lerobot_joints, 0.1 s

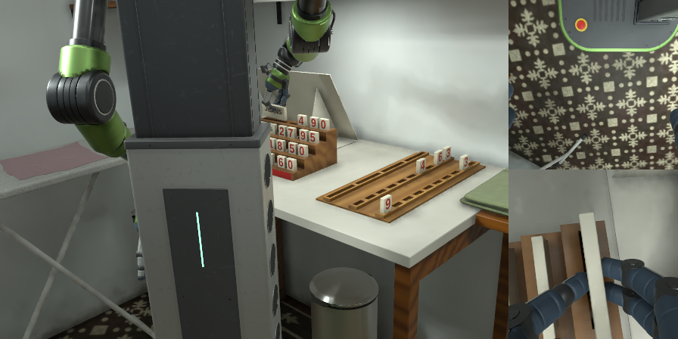R joints -12 39 48 36 -91 40, 711 -4 1021, 40 21 -89, 75 -64 18, 5, tips 0 -10 144, 12 12 146, -12 13 146. L joints -4 -34 89 -1 -93 -1, 92 221 773, 2 -1 -100, -100 9 -2, 126, tips 0 75 145, 12 -74 147, -12 -74 147. Torso joints 816. Base. Camera -996 -288 1398, 92 20 -33, 19 -98 -7
{"right_j1.pos": -11.8, "right_j2.pos": 39.1, "right_j3.pos": 47.8, "right_j4.pos": 36.5, "right_j5.pos": -90.7, "right_j6.pos": 40.2, "right_grip.pos": 4, "right_thumb_x.pos": 0.0, "right_thumb_y.pos": -9.9, "right_thumb_z.pos": 144.3, "right_index_x.pos": 11.5, "right_index_y.pos": 12.4, "right_index_z.pos": 146.4, "right_middle_x.pos": -11.5, "right_middle_y.pos": 12.8, "right_middle_z.pos": 146.2, "left_j1.pos": -4.1, "left_j2.pos": -34.5, "left_j3.pos": 89.0, "left_j4.pos": -0.7, "left_j5.pos": -93.0, "left_j6.pos": -1.1, "left_grip.pos": 100, "left_thumb_x.pos": 0.0, "left_thumb_y.pos": 75.2, "left_thumb_z.pos": 145.4, "left_index_x.pos": 11.5, "left_index_y.pos": -74.1, "left_index_z.pos": 146.5, "left_middle_x.pos": -11.5, "left_middle_y.pos": -74.1, "left_middle_z.pos": 146.5, "t1.pos": 815.9, "forward.pos": 0.0, "left.pos": 0.0, "turn_left.pos": 0.0}

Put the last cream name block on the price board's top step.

{"right_j1.pos": -11.6, "right_j2.pos": 39.3, "right_j3.pos": 46.6, "right_j4.pos": 36.9, "right_j5.pos": -90.3, "right_j6.pos": 39.6, "right_grip.pos": 0, "right_thumb_x.pos": 0.0, "right_thumb_y.pos": 16.8, "right_thumb_z.pos": 128.8, "right_index_x.pos": 11.5, "right_index_y.pos": -12.0, "right_index_z.pos": 133.9, "right_middle_x.pos": -11.5, "right_middle_y.pos": -12.0, "right_middle_z.pos": 133.3, "left_j1.pos": -4.1, "left_j2.pos": -34.5, "left_j3.pos": 89.0, "left_j4.pos": -0.7, "left_j5.pos": -93.0, "left_j6.pos": -1.1, "left_grip.pos": 100, "left_thumb_x.pos": 0.0, "left_thumb_y.pos": 75.2, "left_thumb_z.pos": 145.4, "left_index_x.pos": 11.5, "left_index_y.pos": -74.1, "left_index_z.pos": 146.5, "left_middle_x.pos": -11.5, "left_middle_y.pos": -74.1, "left_middle_z.pos": 146.5, "t1.pos": 815.9, "forward.pos": 0.0, "left.pos": -0.1, "turn_left.pos": 0.0}
